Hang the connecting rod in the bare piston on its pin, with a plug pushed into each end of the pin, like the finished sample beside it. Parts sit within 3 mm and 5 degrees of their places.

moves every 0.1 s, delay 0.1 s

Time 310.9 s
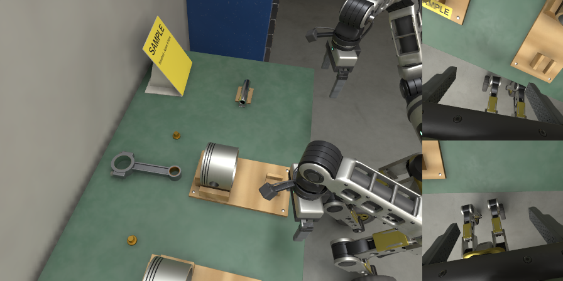C554 R577658422500600500501500600110e626619472 L539670325500600500501500600110e603632295

hold
R500498500 L500498500
R500492500e500492500 L500492500e500492500
R500484500e500483500 L500484500e500483500
R500478500e500478500 L500477500e500478500
R500474500e500478499 L500474500e500477502
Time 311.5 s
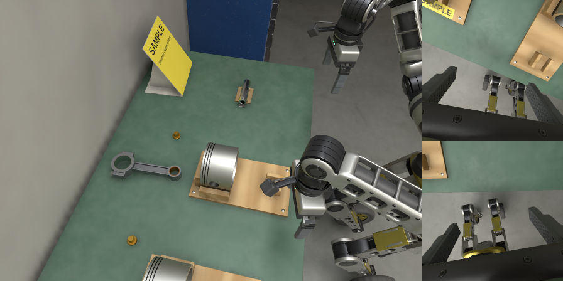C554 R577653422500600500501500600110e626615472 L539665325500600500501500600110e603629295

R500474500e500478499 L500475500e500478502
R500478500e500479500 L500479500e500479500
R500480500e500479500 L500480500e500480500
R500480500e500480500 L500480500e500480500
R500480500e500480500 L500479500e500480500
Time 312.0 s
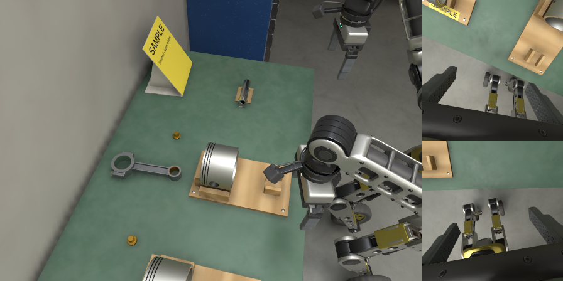C554 R577640422500600500501500600110e626603472 L539652325500600500501500600110e603617295

R500481500e500480500 L500480500e500480500
R500484500e500481501 L500484500e500481499
R500489500e500484502 L500490500e500484497
R500496500
hold
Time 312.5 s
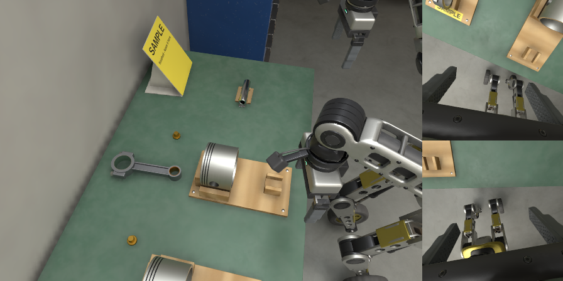C554 R577632422500600500501500600110e626593472 L539644325500600500501500600110e603606295

hold
hold
hold
B502500498
B510500491
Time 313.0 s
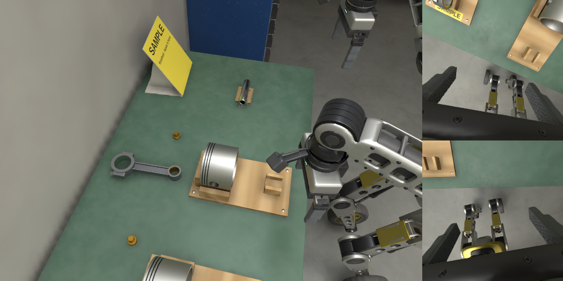C554 R577632422500600500502500600110e626593472 L539644325500600500501500600110e603606295

B523500479
R498501501 L497501501 B536499466
B547498456
L499501502 B555497449
B560497444
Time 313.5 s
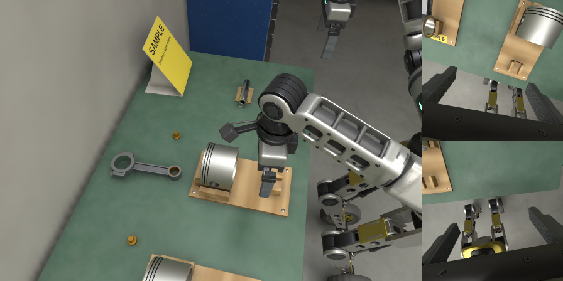C554 R565632433500600500513500599110e621593477 L516644342500600500513500599110e580606302

L499500501 B561497442
R500500501 B560497443
B555497448
B547498455
B537498465
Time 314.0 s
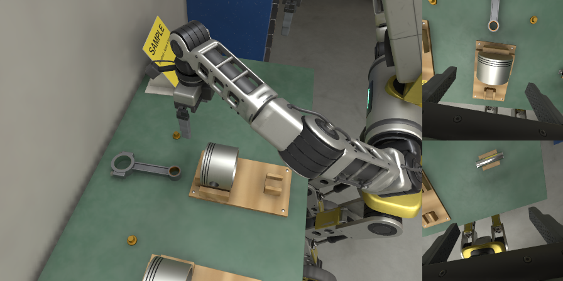C554 R546632458500600500533500594110e610593489 L479644379500600500533500594110e533606327

B525499476
R501499499 B512500488
R501499498 L502499497 B502500490
L502499497 B499500479
B499500466
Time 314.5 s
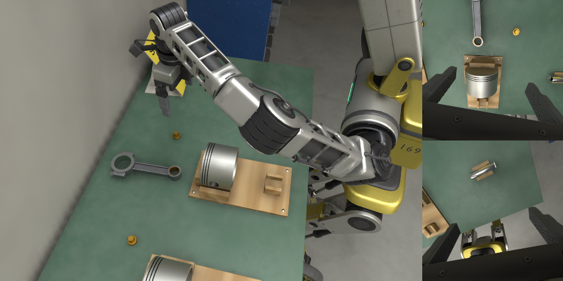C554 R543632466500600500540500591110e607593494 L471644392500600500540500591110e518606339

L500500503 B500500464
B501500475
hold
L499500498
hold
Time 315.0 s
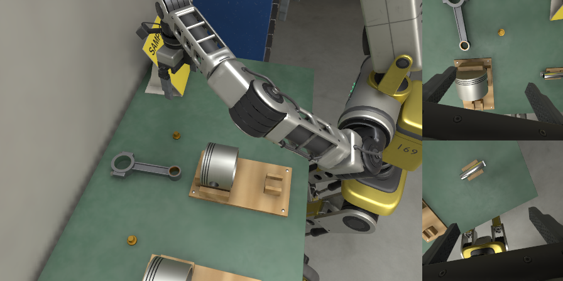C554 R550632472500600500548500588110e617593493 L472644405500600500548500588110e513606348

L500500500
hold
hold
R500500500500521500500e499501501 L492506499505494511460
R500500500500542500500 L485512499509488521460
R500500499500549500500e500499499 L483514497511485525461
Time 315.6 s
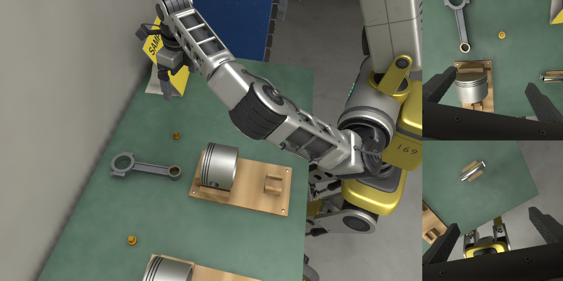C554 R550632472500600500559500581110e617593494 L470645404493600503545501589099e514606345

R500500500500549500500e499502503 L482515496511483525500
R500500501500550500500e500502502 L481515496511481524500e502507474
R500500500500550500500e501500500 L481515495512479523500e496514480
R500500499500550500500e501500500 L481516494512477522500e494514487
R500500500500550500500 L480517492512476521500e492515496
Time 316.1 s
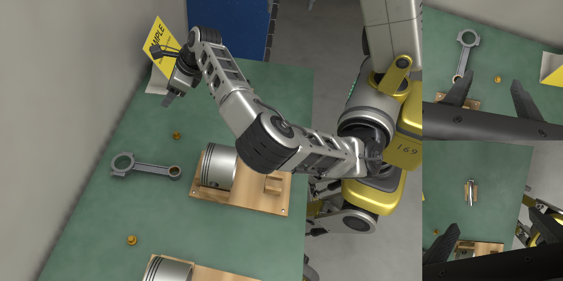C554 R550632472500600500599500510110e617593494 L461653403451587511517497599060e515608329

R500500501500549500500e501500500 L479519491513473519500e489516504
R500499500500549500500e498503504 L479520488514470517500
R499500501500550500500 L480521488515467514500
R500501500500550500500e500500500 L482523487516466511500e485518523
R500500499500550501500e500501501 L483525486517465508500e484525522
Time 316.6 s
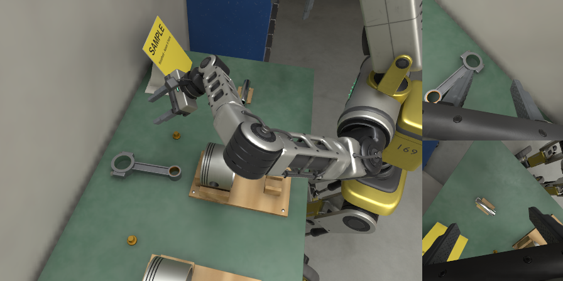C554 R550632472500600500560500420110e617592493 L449664397421561492467468589060e510615333

R500500500500550500500e501501501 L484527486518465504500
R500500500500549500500e499501501 L485526487519465501500
R500500500500549500500e500500500 L487525488519466498500
R500500500500550500500e500499499 L489525489519467496500
R499502500500548500460e499499499 L490525490520468495500
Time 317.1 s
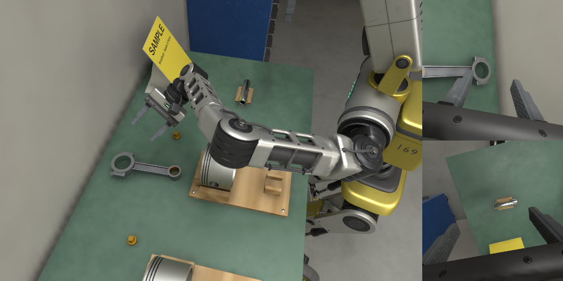C554 R550632472500600500479500402110e617593493 L441677390431563465428445543060e503627344

R493517499498536499460e494505505 L492524491520469494500
R487533498495525498463e487513512 L492523493520470494500
R482543498493521498500e484516514 L492523495521470494500
R480547498492521498500e483515510 L493522495521470494500
R480549497492522498500e483514508 L494521495520470494500
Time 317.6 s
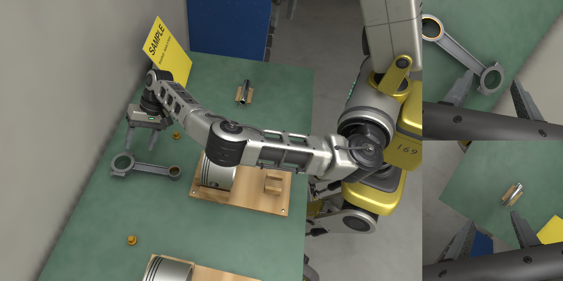C554 R545644471501600494419497442056e612597497 L436692385466586461419453466060e500637351

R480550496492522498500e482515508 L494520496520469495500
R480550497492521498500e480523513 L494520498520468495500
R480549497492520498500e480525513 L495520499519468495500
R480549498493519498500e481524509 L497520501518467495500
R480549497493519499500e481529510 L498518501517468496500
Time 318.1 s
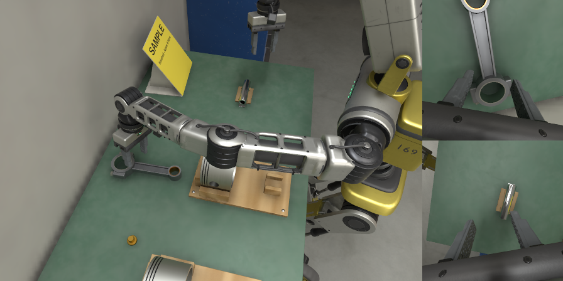C554 R534672469500598478402496479056e602607503 L433703383493599485453484413060e499646356

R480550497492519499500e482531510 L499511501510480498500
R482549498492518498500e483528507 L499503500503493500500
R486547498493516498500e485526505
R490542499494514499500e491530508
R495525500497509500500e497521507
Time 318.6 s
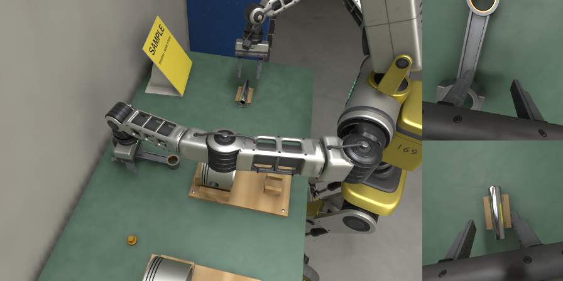C554 R524699468495594465401500514056e592623506 L432708384499600500483500402060e499650355

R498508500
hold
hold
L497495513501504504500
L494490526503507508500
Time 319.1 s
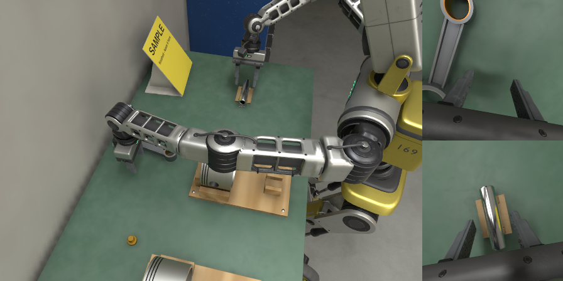C554 R522705468492593463402500522056e591628508 L432708383499600500482500402060e499650355

L493491538503509511500
L493496543503510512500
L495503542504510511500
L496508534503509510500
L498507520502506506500
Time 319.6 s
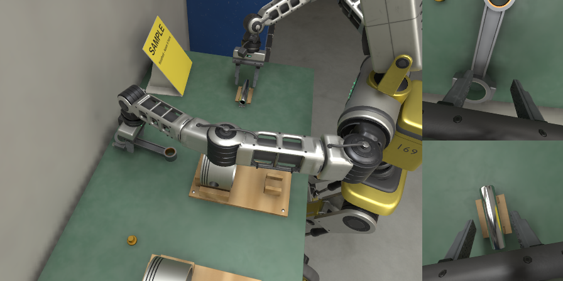C554 R522705468492593463402500522056e591628508 L429705403481598507466500406060e499648359

hold
hold
hold
R501509500 L500510500500499501500
R502518499 L500520500501499501500
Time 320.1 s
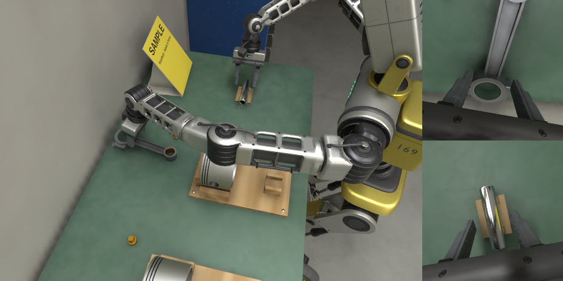C554 R522705468492593464402500522056e591628508 L429707408476597510461500408060e500649360

R501522499 L499523500
R500519500 L499519500
R500513501 L501512500
R500506500 L500506500500500501500
R500502500
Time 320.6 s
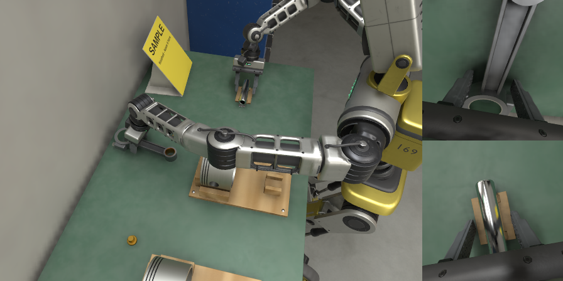C554 R523715468492593463402500522056e589632508 L429717408476596511462500408060e500654360

hold
hold
R500500500500500500460 L500500499500500500460
R500500500500500500460 L500500499500500500460
R500500500500500500460 L500500500500500500460
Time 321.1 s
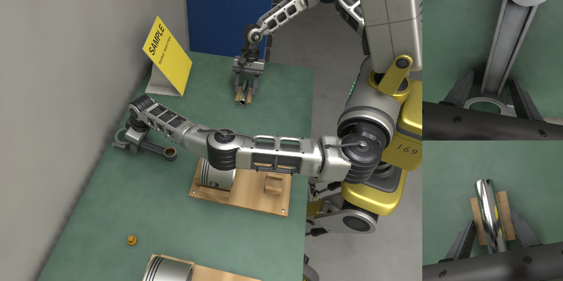C554 R523715468492593463402500522042e589633508 L428717408475596511462500407043e500654359

R500500500500500500490 L500500500500500500490
R500498500500501500490 L500497500500500500490
R500488499500501500490 L502481499500500499490
R498477497500502500500 L504462497
R494470490500504501500 L510447492
R488470484500506501500 L518445486
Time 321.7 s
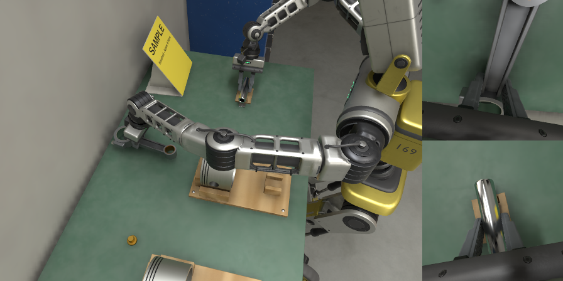C554 R522711467492593464403500523028e590630508 L429711407476597510462500408029e499651357

R483476482500505500500 L522451481
R481483483499503500500 L522460481500500501500
R488491489 L515476488
hold
R500499501500500500500
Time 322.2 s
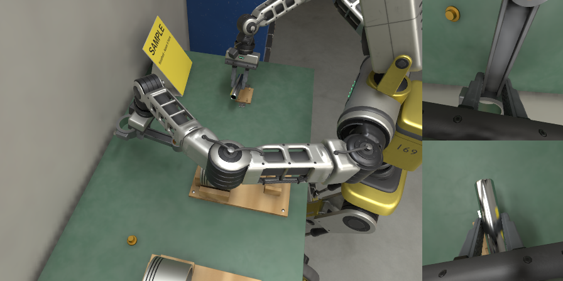C554 R514700459489593464405500530028e584625503 L439689399475596510462500407029e500640339

hold
hold
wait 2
L501496500
L501495500
hold
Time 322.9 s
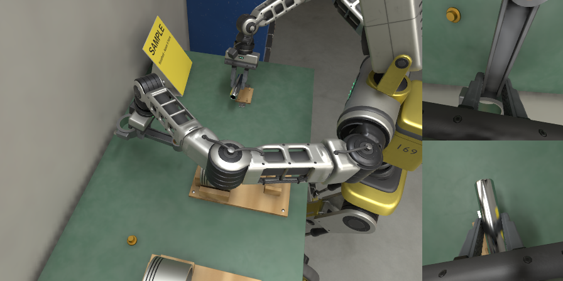C554 R514700459489593464405500530028e584625503 L439689399475596510462500407029e500640339

hold
hold
B500500505
B499500517
B498500534
R500498498 L500497497 B498500550
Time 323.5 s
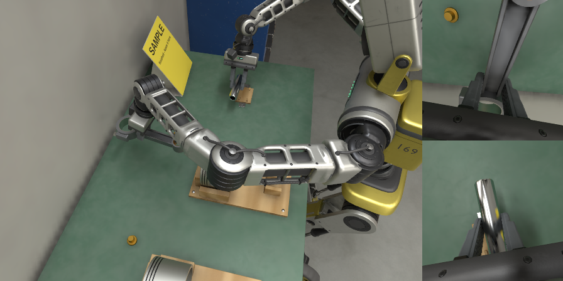C554 R514700458489593464404500529028e582625502 L439689397475596510463500407029e502639337

B498500560
L501497498 B497500563
R501499500 B497500560
B498500551
B499500537
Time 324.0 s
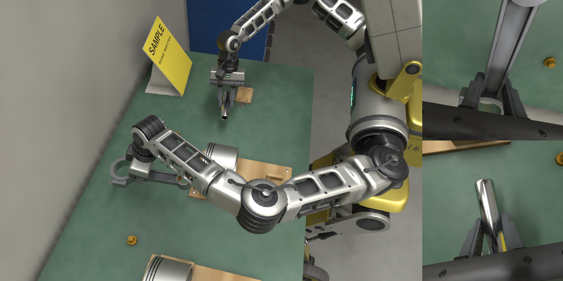C554 R503700434498593463400500507028e560625492 L444689357473596504485500401029e518639313

L500497502 B499500519
L500497503
R501498502
hold
hold
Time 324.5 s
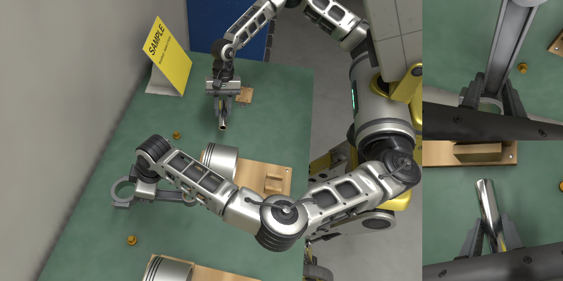C554 R500700426500593462400500500028e554625489 L447689346473596502492500400029e523639307

hold
hold
R502499498500501500500 L504496500500499500500
R507499485500504500500 L519492502501494497500
R511499470500509500500 L536488504502489494500
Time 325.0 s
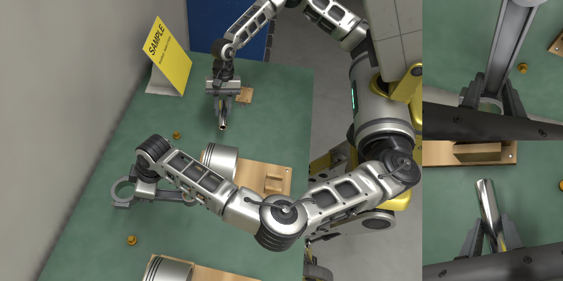C554 R500700426500593462400500501028e554625488 L447689346474596502492500400029e524639307

R510501462500514501500 L547487504503482490500
R506503463500516501500 L551489504503477486500
R503502476500510500500 L551491505502475483500
L550492505500476481500
L548493505499477481500
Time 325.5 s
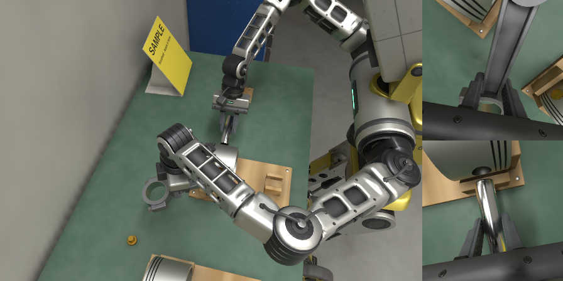C554 R504702409492593464402500522028e551618477 L471685348494600501528502404029e528637300

L546494505499478481500
L543495504498478480500e502497498
L542495503498479479500
L541495504497480478500
L539496504497480478500
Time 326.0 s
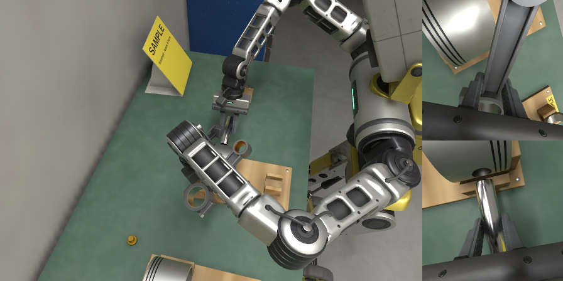C554 R504702409492593464402500522028e551618478 L495683350530595503563483424029e529636298

L537497505497481478500
L536497504496481478500
R501499500 L535498504496481478500
L534498505497482477500
L533498505497482477500
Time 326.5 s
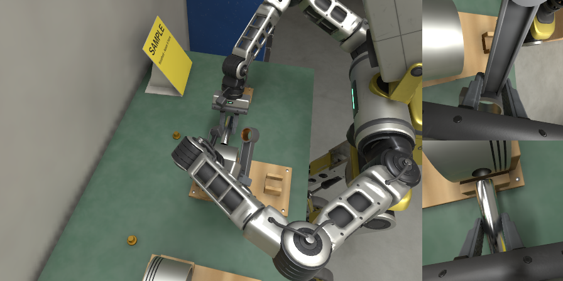C554 R504702409492593464402500522028e551618478 L515682353562577515573451452029e532640294

L531498505496482477500
L530499505496482476500
L528499505497482476500
L527500505497482477500
L526501506497482477500
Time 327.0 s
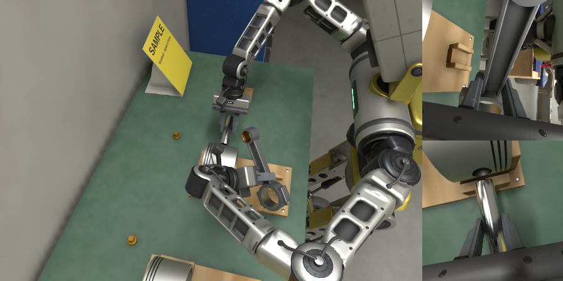C554 R504702409492593464402500522028e551618478 L530682356579551534560423477029e538646286

L524502506497483476500
L522503505497483476500
L520505505496482476500
L517507506496482476500
L510511506497482476500e515506491
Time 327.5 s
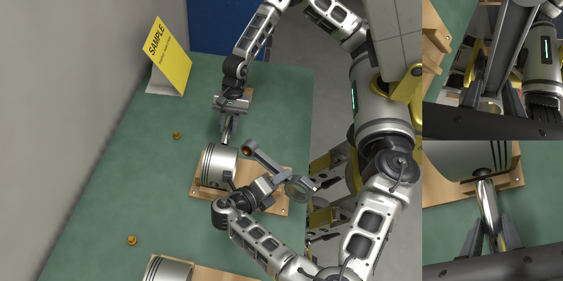C554 R504702409492593464402500522028e551618478 L543685359577517562523403499029e549652277

L502513507497483477500
L493505510497485481500
L487495514496486484500
L485490516496487485500
L486490516496489487500
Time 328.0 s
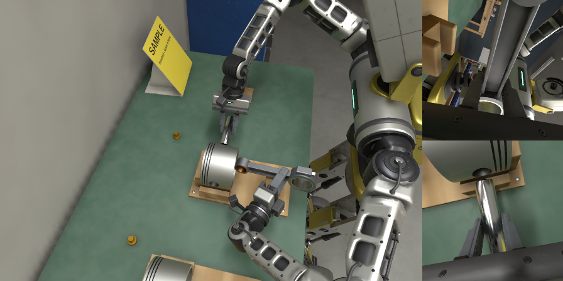C554 R504702409492593464402500522028e551618478 L542688364556496583483402507029e555654274

L492493510498494492500
L498496503500498497500
hold
hold
hold
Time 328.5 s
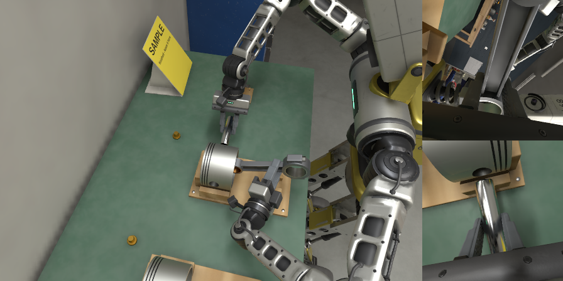C554 R504702409492593464402500522028e551618478 L539686368546493588470405508029e555654274

R499498498500501500500 L498499501
R499498496 L495501501
R499499495 L492502502501500499500
R498499495 L489502503
R498499492 L484503504
R498498489 L479505505
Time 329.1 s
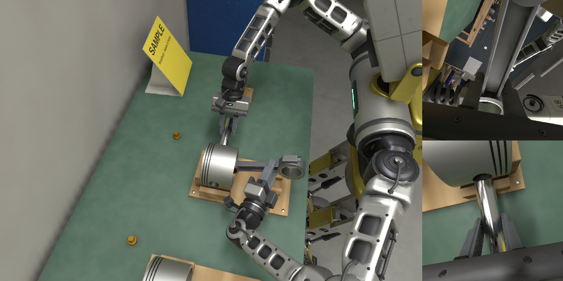C554 R504702407492593464403500523028e550618476 L535687369546492588470405507029e552655275

R497498484 L479506505
R496499481 L483504505500499500500
R496499480 L491501503
R496499482
R498499488
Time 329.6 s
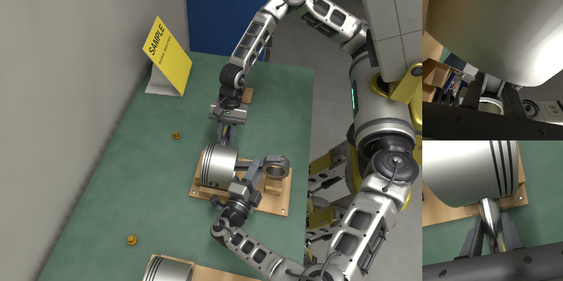C554 R502702398492593464403500522028e547619468 L526690371546492588470405507029e545657280

R499499494499500500510
hold
hold
L500499500
R501501504
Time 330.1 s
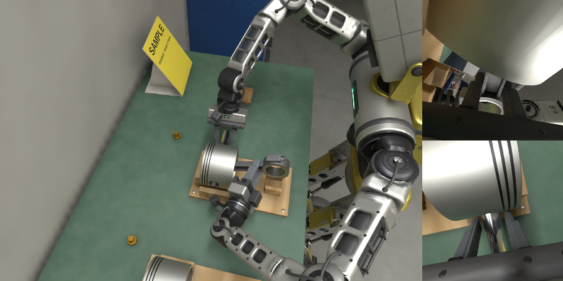C554 R501701394492593463403500522038e546619466 L526690371546492589470405507029e545657280

R504500517
R508499531
R509499537
R508500534
R505500522
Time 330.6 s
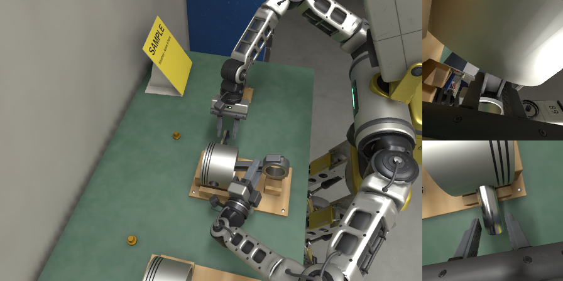C554 R503701406492593463403500522038e550618475 L526690371546492589470405507029e545657280

R503500510
R501500504
hold
hold
hold
